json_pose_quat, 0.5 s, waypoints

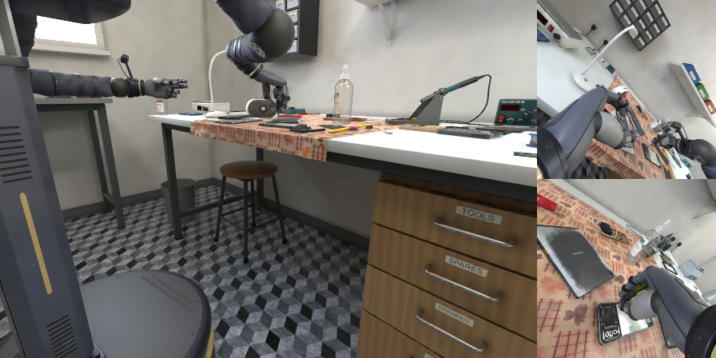R 584 -143 817, 16 -9 -98, 78 -61 18, 4, tips 15 38 124, 24 56 125, 7 56 125, -10 40 60, -21 40 54. L 470 231 905, 29 -96 0, -96 -29 0, 35, tips 15 -22 124, 24 -72 125, 6 -72 125, -10 -40 66, -22 -39 59. Base. Camera -222 -693 856, 77 56 -29, 59 -81 0
{"right": {"position": [0.584, -0.143, 0.817], "rotation": [0.075, 0.894, 0.438, 0.052], "gripper": 0.004, "thumb": [0.015, 0.038, 0.124], "index": [0.024, 0.056, 0.125], "middle": [0.007, 0.056, 0.125], "ring": [-0.010, 0.040, 0.060], "little": [-0.021, 0.040, 0.054]}, "left": {"position": [0.470, 0.231, 0.905], "rotation": [0.420, 0.567, -0.421, 0.570], "gripper": 0.035, "thumb": [0.015, -0.022, 0.124], "index": [0.024, -0.072, 0.125], "middle": [0.006, -0.072, 0.125], "ring": [-0.010, -0.040, 0.066], "little": [-0.022, -0.039, 0.059]}, "base": [0.000, 0.000, 0.000]}

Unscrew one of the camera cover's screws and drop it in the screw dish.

{"right": {"position": [0.583, -0.145, 0.808], "rotation": [0.063, 0.801, 0.592, 0.062], "gripper": 0.000, "thumb": [0.017, 0.056, 0.117], "index": [0.022, 0.048, 0.122], "middle": [0.006, 0.049, 0.121], "ring": [-0.010, 0.041, 0.057], "little": [-0.021, 0.041, 0.051]}, "left": {"position": [0.471, 0.230, 0.904], "rotation": [0.420, 0.568, -0.421, 0.569], "thumb": [0.016, -0.022, 0.124], "index": [0.024, -0.071, 0.125], "little": [-0.021, -0.039, 0.059]}}
